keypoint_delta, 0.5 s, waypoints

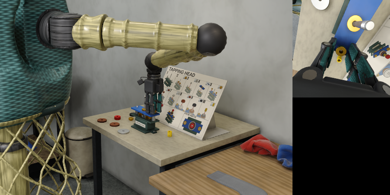R 39 587 1835, 0 100 0, 69 0 72, 34. Base. Camera 708, 0 28 96, 100 -1 0

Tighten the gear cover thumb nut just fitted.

R500500500550501486449501513 B500500500
